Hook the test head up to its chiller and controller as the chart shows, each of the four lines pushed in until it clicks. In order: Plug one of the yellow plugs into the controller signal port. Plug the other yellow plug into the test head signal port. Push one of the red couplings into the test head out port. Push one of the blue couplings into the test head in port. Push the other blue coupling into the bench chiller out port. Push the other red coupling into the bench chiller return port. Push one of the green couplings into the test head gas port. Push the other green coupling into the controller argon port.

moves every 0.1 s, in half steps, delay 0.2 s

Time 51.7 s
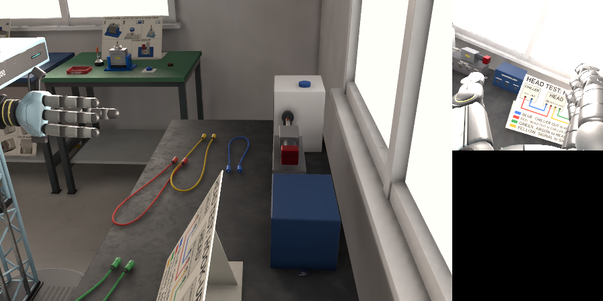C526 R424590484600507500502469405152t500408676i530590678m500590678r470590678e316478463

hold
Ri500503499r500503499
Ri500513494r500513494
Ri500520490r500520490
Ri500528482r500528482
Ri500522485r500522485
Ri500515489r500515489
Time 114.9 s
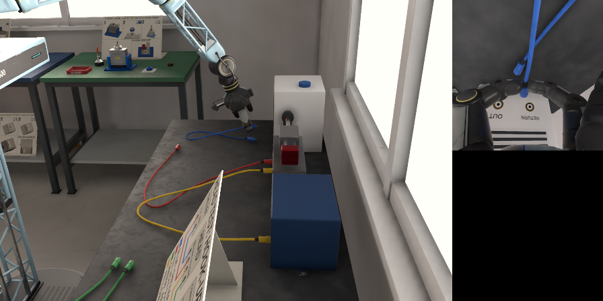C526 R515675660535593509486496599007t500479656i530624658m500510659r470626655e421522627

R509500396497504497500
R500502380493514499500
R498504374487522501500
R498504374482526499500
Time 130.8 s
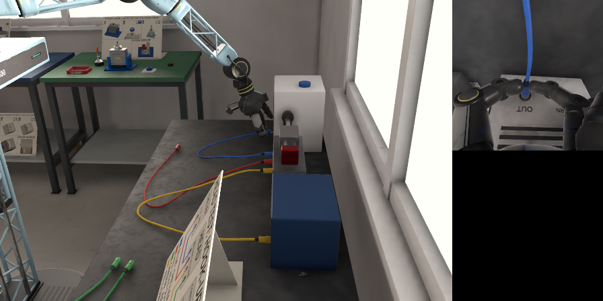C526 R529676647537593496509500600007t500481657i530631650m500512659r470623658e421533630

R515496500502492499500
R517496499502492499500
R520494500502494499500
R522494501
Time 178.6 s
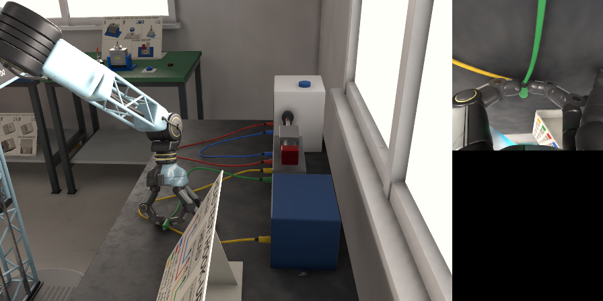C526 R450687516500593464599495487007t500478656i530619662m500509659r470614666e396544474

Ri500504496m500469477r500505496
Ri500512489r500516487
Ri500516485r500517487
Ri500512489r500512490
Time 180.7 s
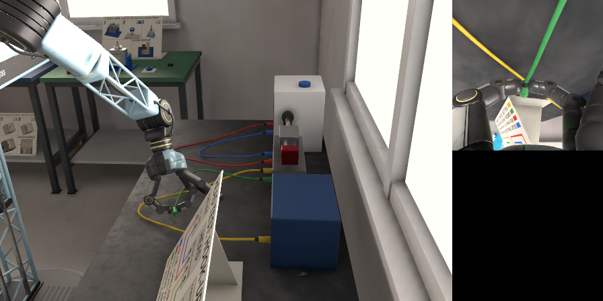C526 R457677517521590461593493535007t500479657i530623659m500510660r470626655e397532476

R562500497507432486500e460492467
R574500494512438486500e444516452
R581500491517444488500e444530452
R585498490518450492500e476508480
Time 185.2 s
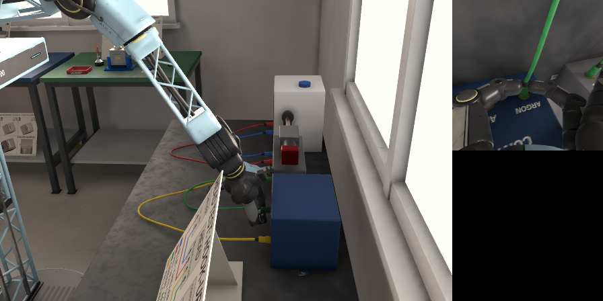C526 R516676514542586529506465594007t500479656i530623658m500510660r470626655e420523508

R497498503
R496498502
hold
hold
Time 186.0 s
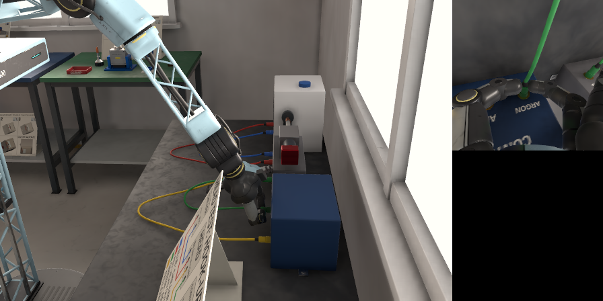C526 R516676514541586529506465594008t500479657i530623659m500510661r470626655e420523508

Rt500500499i500500501m500500499
R498500501t500500499i500498503m500500499
Rt500496499i500499502m500504499
Rt500492501i500501499m500511498r500499501
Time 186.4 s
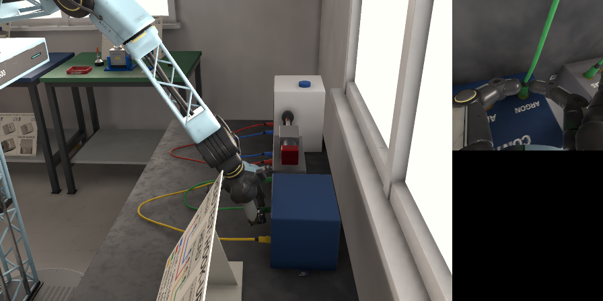C526 R516676514541586529506465594012t500477657i530624658m500512662r470626655e420522508

Rm500512498
Rt500497501i500502498m500508500
Rt500501500i500503497m500502500
Rt500504500
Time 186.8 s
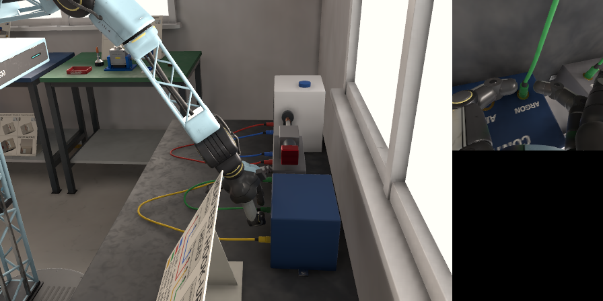C526 R516676515541586529506465594027t500470658i530622660m500521659r470625656e420522508

Rt500504500i500504496m500499500
Rt500504500
Rt500503500
hold
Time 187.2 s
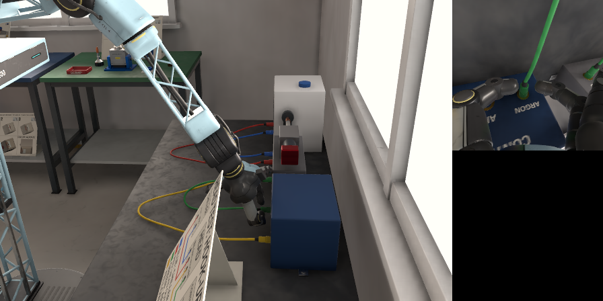C526 R516676515541586529506465594025t500473658i530622660m500522660r470625656e420522508

hold
R497484497t500496500m500505500
R491464495t500493500i500503497m500508500e487468490
R482438495498500501500t500489500m500511500
R470422496494502502500t500490501m500509500
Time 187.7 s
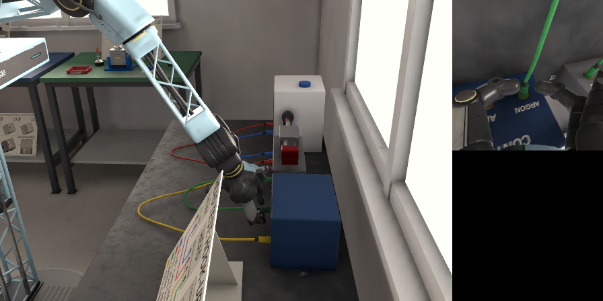C526 R515675514541586529506465594024t500475658i530622660m500522660r470625656e420521508

R459410507490502507500e482392534
R450410515482504510500t500497500i500503497e486380563
R451408517479504511500e493380595
R460408519480504513500e497390619
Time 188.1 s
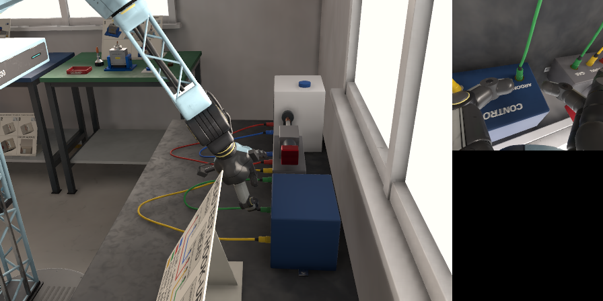C526 R510660514540588525507469595045t500465658i530621661m500533660r470625656e415505509

R467408519481504512500i500503497e496402632
R469400518481502512500e490406637
R470386517481502511500i500503497e476406637
R472384516483502507500i500503497
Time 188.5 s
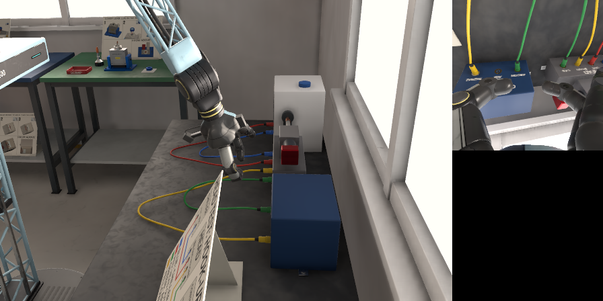C526 R501641517535593511512483598047t500464658i530619662m500534660r470625656e413481529

R474396516486500504500i500506494
R479414511488500503500
R484432509
R489452509494500502500
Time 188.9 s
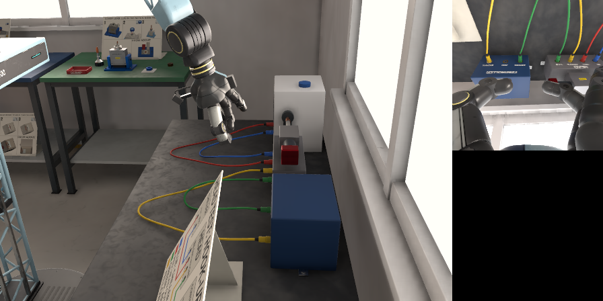C526 R494618520532595501513495599047t500464658i530618663m500534660r470625656e405463551

R493470503e490486543
R496486502e498496531
Re500500515
hold
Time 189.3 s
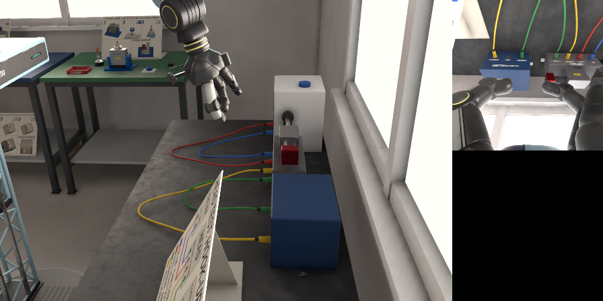C526 R492606521531595497513499599047t500464658i530619662m500534660r470625656e400456561

R499500498
hold
hold
hold
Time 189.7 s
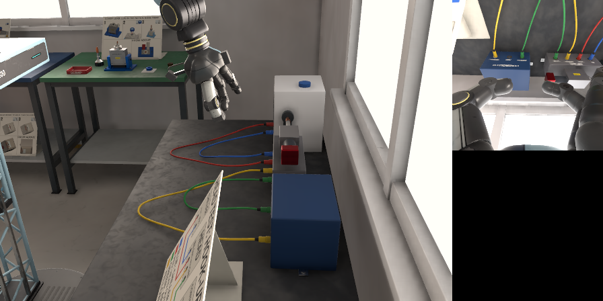C526 R492606521531595496513499599047t500464658i530619662m500534660r470625656e400456563

hold
hold
hold
hold
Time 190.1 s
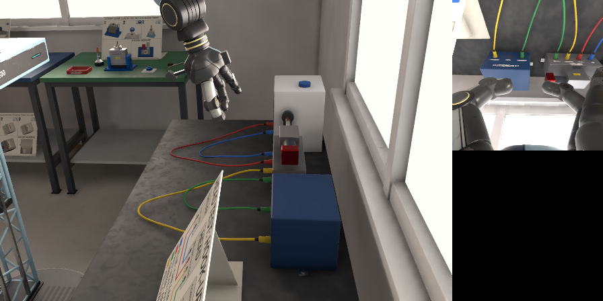C526 R492606521531595496513500599047t500464658i530619662m500534660r470625656e400456563

hold
hold
hold
hold
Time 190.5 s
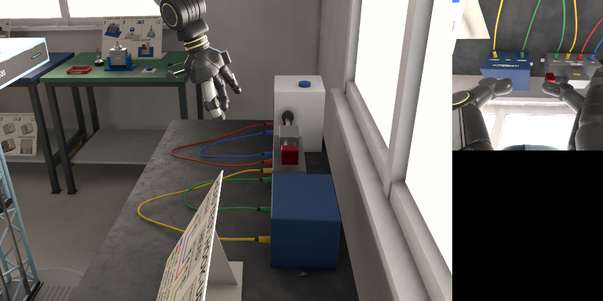C526 R492606521531595496513500599047t500464658i530619662m500534660r470625656e400456563

done
